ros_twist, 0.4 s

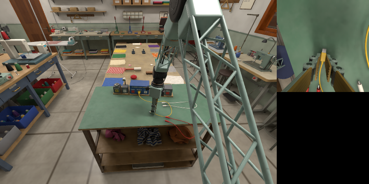R 747 44 25, -14 7 -99, 89 -42 -15, 16. Base. Camera 67 205 733, 80 -4 -59, -5 -100 0

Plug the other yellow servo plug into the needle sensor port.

twist: {linear: {x: -0.007, y: 0.004, z: -0.006}, angular: {x: -0.12, y: -0.28, z: 0.00}}
gripper: {position: 0.016}
cmd_vel: {linear: {x: 0.000, y: 0.000}, angular: {z: 0.000}}
